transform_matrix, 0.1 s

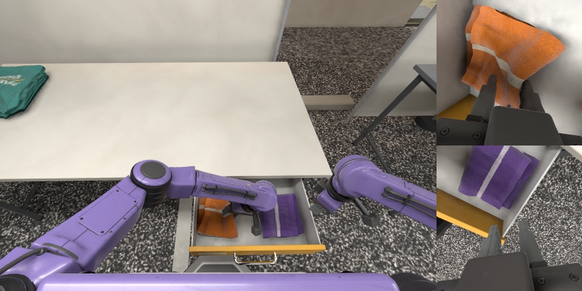R 314 -313 861, 0 0 -100, 65 -76 0, 29. L 336 -46 702, -1 45 -89, 1 -89 -45, 36. Base. Head 0 54. Camera 123 0 1452, 58 0 -81, 0 -100 0
right matrix: 0.757 0.653 0.000 0.314 0.653 -0.757 -0.002 -0.313 -0.001 0.002 -1.000 0.861; gripper: 0.029
left matrix: 1.000 0.010 -0.006 0.336 0.012 -0.893 0.449 -0.046 -0.001 -0.449 -0.893 0.702; gripper: 0.036
base: 0.000 0.000 0.000
head: -0.001 0.950

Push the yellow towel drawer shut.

left matrix: 1.000 0.010 -0.006 0.337 0.012 -0.915 0.402 -0.059 -0.002 -0.402 -0.916 0.722
head: -0.003 0.950
